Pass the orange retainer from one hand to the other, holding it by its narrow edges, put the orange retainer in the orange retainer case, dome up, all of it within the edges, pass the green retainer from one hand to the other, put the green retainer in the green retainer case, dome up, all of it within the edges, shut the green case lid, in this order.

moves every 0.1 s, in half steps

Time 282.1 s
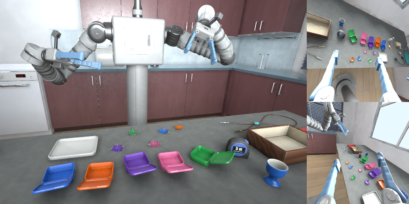C519 R441516415598507484487466407124e355549497 L552510432483573434407466487124e617513514

L500500500500500500460
L487502491506498498460
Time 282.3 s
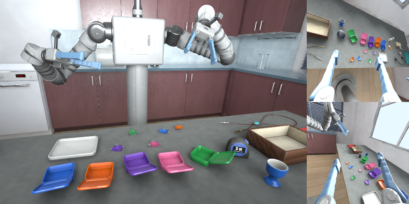C519 R441516415598507484488466407124e355549497 L552510432483573434407466487124e617513514

L468506476513494496460
L439510453523488493460
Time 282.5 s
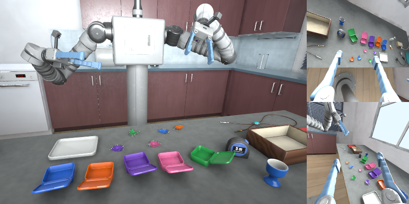C519 R441516415598507484488466407124e355549497 L549511430485576437407468484089e616511510

L417512436533482491465
L402514426538478487500e417402320
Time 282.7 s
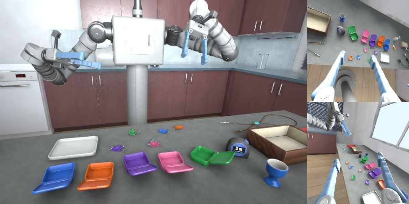C519 R441516415598507484488466407124e355549497 L542512424490582444407472476084e612506498

L396514422539478485500
L397522423539476485500
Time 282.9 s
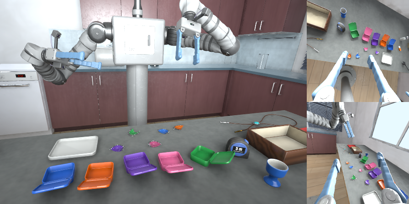C519 R441516415598507484488466407124e355549497 L534513417497588453408480467068e605497482

L405532430535472484500
L426556446527468484500
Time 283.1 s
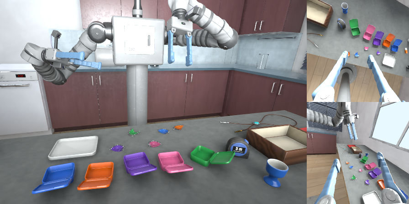C519 R441516415598507484488466407124e355549497 L526516412505593463410488458068e595489471

L451582466515462481500e416478433
L482608488503460480500
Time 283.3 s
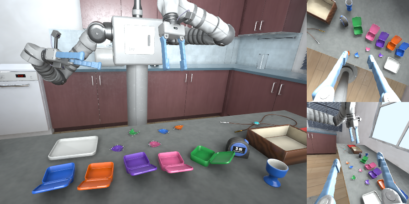C519 R441516415598507484488466407124e355549497 L522523409514594468415495448068e587485464

L506622507492460479500
L524630520486460479500
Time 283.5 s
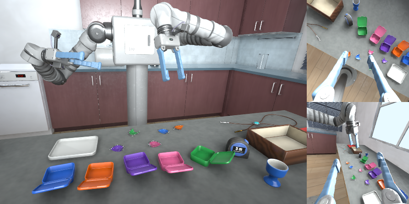C519 R441516415598507484488466407124e355549497 L522530409522593469420499441068e583486462

L531632527483460478500e486544496
L533632528483460478500e481546493
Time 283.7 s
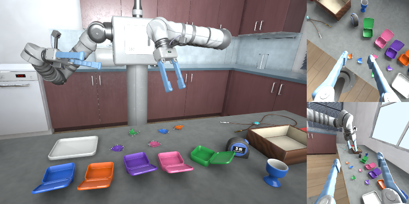C519 R441516415598507484487466407124e355549497 L525544412533589468429501430068e582490462

L533632528483460478500e472548489
L534632530483460478500e465546487
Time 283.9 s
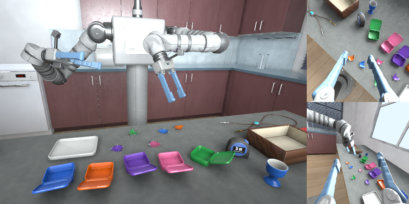C519 R441516415598507484487466407124e355549497 L528555414543585468438502422068e580494461

L534632530483460478500e458548485
L531622527484464480500e456546485
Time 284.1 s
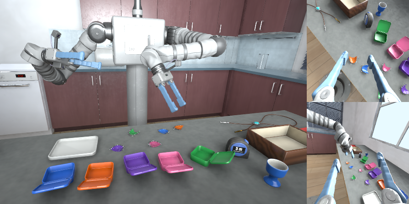C519 R441516415598507484487466407124e355549497 L531566416552580469447502415068e577498460

L526604524487468483500e457544489
L520572517490478488500
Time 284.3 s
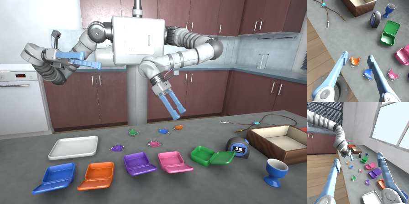C519 R441516415598507484487466407124e355549497 L533574418558576471455501411068e573501459

L511540509494488493500
hold
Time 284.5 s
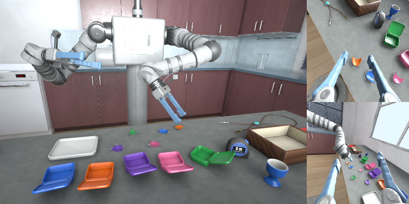C519 R441516415598507484487466407124e355549497 L534577419560575472458500409068e571504458

hold
hold
L500504500
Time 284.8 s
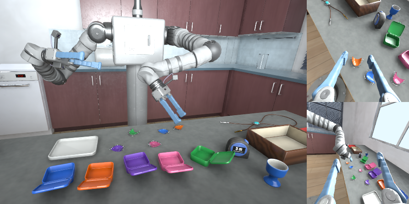C519 R441516415598507484487466407124e355549497 L534578419561574472458500409068e571504458

L504520499
L509540495
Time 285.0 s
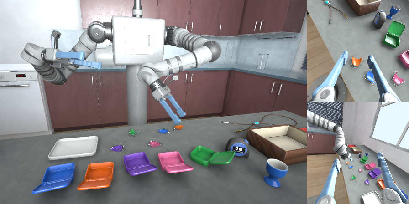C519 R441516415598507484487466407124e355549497 L534578419561574472458500409068e571505458

L515556494500498500500
L517560493
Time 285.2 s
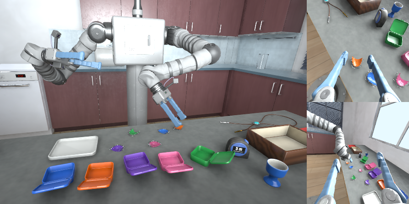C519 R441516415598507484487466407124e355549497 L535583418561574472459500409068e571508460

L511544495
L506524498500500500500
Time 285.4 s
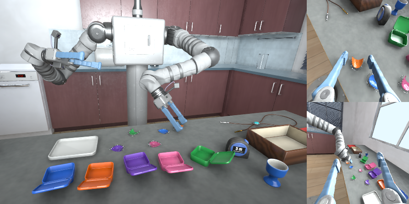C519 R441516415598507484487466407124e355549497 L536587418561574473459500409068e572512461

hold
L500502500500500500482
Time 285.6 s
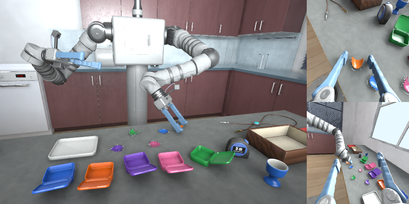C519 R441516415598507484487466407124e355549497 L537588418561574473459500409068e571512461

L500500500
hold
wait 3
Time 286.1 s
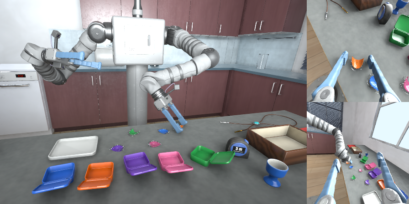C519 R441516415598507484487466407124e355549497 L537588418561574473459500409068e571512461

hold
hold
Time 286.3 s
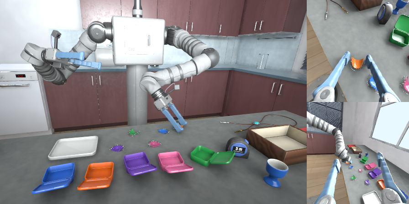C519 R441516415598507484487466407124e355549497 L537588418561574473459500409054e572512461

hold
L500500500500500500495
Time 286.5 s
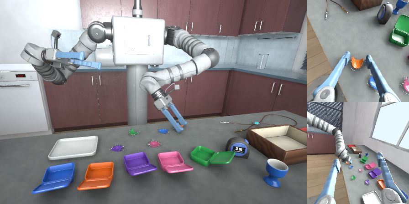C519 R441516415598507484487466407124e355549497 L537588418561574473459500409054e572512461

hold
hold
R505502495506502498460 L498474499501500502500
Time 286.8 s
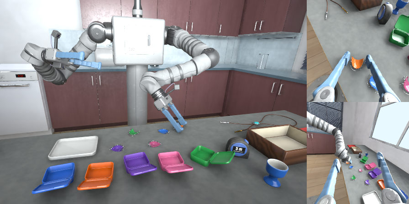C519 R441516415598507484487466407124e355549497 L537588418561574473459500409054e572512461

R511502487514502498460 L495448495500500506500
R517504479524504497460 L482432487499498519500e525462499
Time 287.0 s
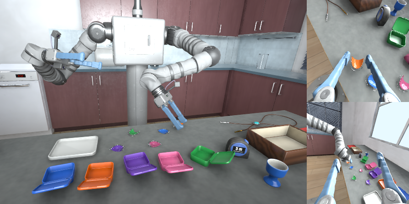C519 R442516414598507484487470406124e355549497 L536583417560575472459499409054e572510461

R521504471530506497500 L469434480499494532500e531474508
R524506468532508497500 L459448472499492542500
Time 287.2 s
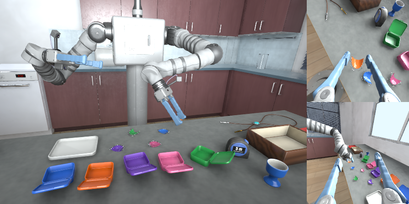C519 R444517412598508483485478404098e355548494 L533578416553581473461495408054e575507461

R526506466532508497460 L454456470499490546500
R526506468534508494465 L453464468497490547500
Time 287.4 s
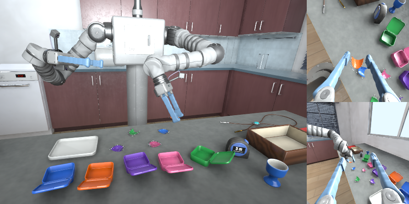C519 R446517409598508482483488402084e355548492 L529575413542587475465490407054e577507462

R526506468534508494500 L453466468495492547500
R526506468534508494500 L453466468495492547500
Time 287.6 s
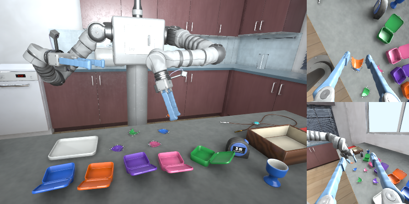C519 R448518406598508480480498402075e356548490 L526572410531591475469485406054e579507464

R526506468534508496500 L453466466495492549500
R526506466534508496500 L453464466497492549500
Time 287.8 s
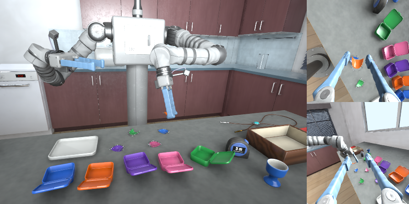C519 R450518404597509479479508403050e357548487 L522569408519595474474480406054e581508465

R524506468534508496500 L453466466497492549500
R524504468534508496500 L451464468497492549500
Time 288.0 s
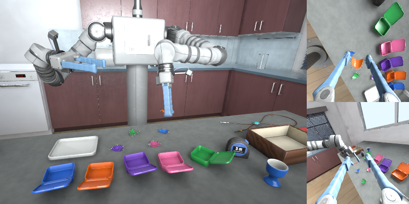C519 R452519401597510478477517404050e357548484 L518566405507596474479476405054e583509467

R524506468534508496500 L451464468495490549500
R526506466534508496500 L451464468495490549500
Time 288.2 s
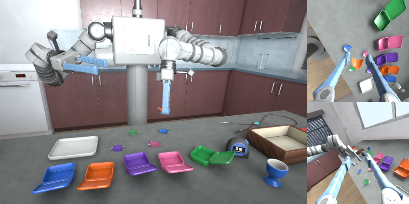C519 R454519398597512477475527407050e358547482 L514563402494596473485473405054e584511468

R526506466534508496500 L453464466495492549500
R526506468534510496500 L453462466495492549500
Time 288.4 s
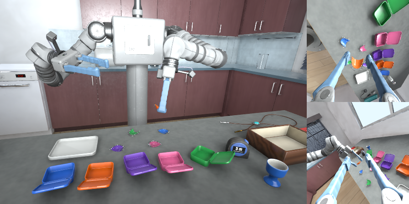C519 R456520396596512477474534410050e359547479 L511561400485595473490471405054e585513469

R524506468534510496500e518502470 L453462466495492549500e502538520
R526506468534508494500 L453462468497490549500e497540520
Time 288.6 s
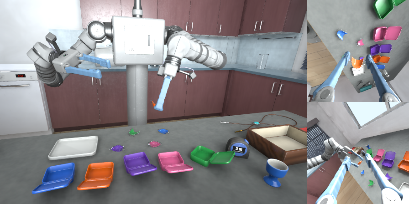C519 R459520393596514475471545416050e360547476 L506557397470591471498469405054e585516471

R526506468534508494500 L453462468497490547500
R526506468534508494500 L453460468495492547500
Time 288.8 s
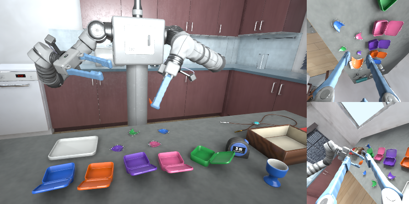C519 R461521390596515475471554421050e362547473 L502554394459586469505469405054e585519472

R524506468534508496500 L453460468495492547500
R524506468534508496500 L453460466495492549500
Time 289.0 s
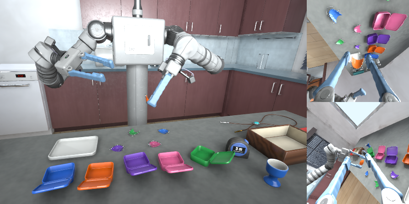C519 R463521387595516474470562427050e364547471 L498551391448579467511468406054e584522473

R526508466534508496500 L453460466495490549500
R526506468534508496500 L453460466497490549500
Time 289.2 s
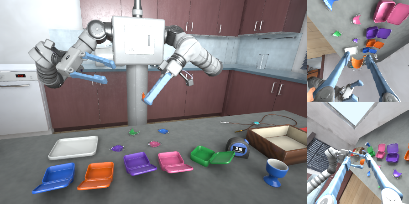C519 R465522385595518474469569435050e365546468 L494547389439571465518470406054e583525474

R526506468534508496500 L453460468495490549500
R524506468534508496500 L455460467495490549500
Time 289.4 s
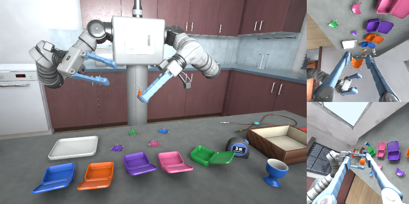C519 R467522382595519474469576442050e367546465 L490544386431562463524472407054e581528475

R526506468534508496500 L455460467495490549500
R526506468534508496500 L455460467497490549500
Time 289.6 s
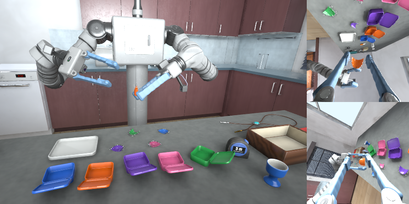C519 R469523379594521474469581451050e369545462 L486541383424552461530475408054e578532476

R524506468534508494500 L457460467497492547500
R521506473530508496500 L463464471498492542500
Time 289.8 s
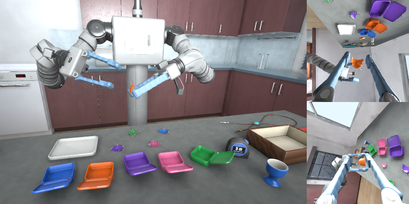C519 R471523377594522474469586460050e371545459 L483537380419541459535479409054e575536477

R519506478524506497500 L470470475495492535500
R519506488516504498500 L481482485498494523500
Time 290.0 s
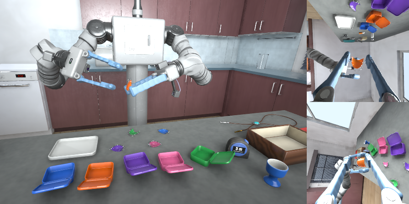C519 R473524375594523474469589466050e373545457 L480535378416532457539482410054e572539478

R518506497508502500500 L490490493
R513504501
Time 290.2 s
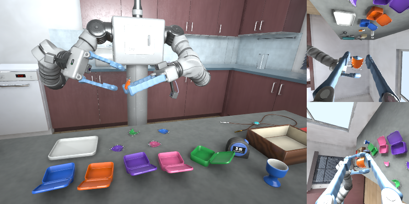C519 R474524375594523474469590468050e374545456 L480534378415530456541483410054e570541478

R507502502
hold
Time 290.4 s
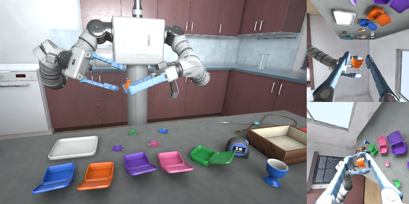C519 R475524375594523474469590468050e374545456 L480534378415529456541483410054e570541478

hold
R512508505
R523514508
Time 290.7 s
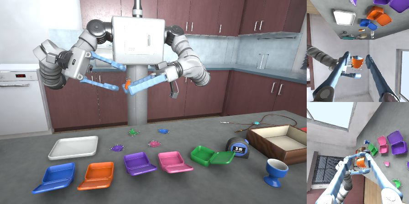C519 R475524375594523474469590468050e374545456 L480534378415530456541483410054e570541478

R532520512500502500500
R532518512
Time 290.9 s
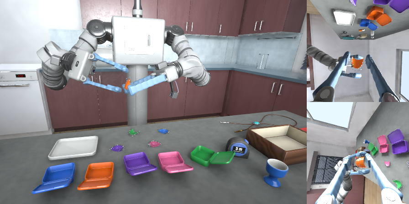C519 R478526376594524474469590469050e376546456 L480534378415530456541483410054e570541478

R523512508
hold
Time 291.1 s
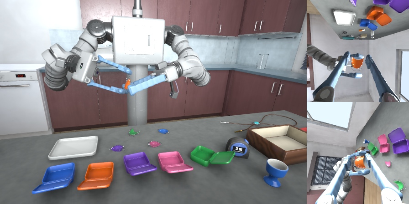C519 R480528377593523473468590469050e377547457 L480534378415530456541483410054e570541478

hold
R502500501500500500483
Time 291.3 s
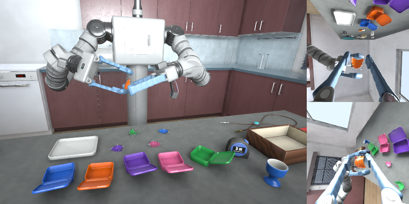C519 R481528377593523473468590469050e377547457 L480534378415530456541483410054e570541478

R500500500
hold
hold
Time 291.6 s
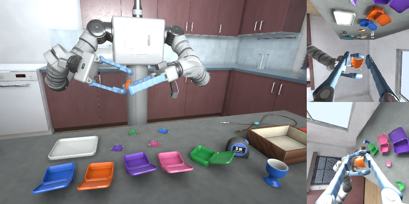C519 R481528377593523473468590469050e377548457 L480534378415530456541483410054e570541478

R500500500
hold
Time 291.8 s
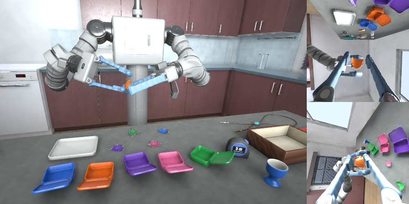C519 R481528377593523473469590469038e377547457 L480534378415530456541483410054e570541478

hold
hold
R500502500500500500494 L500498500500500500516
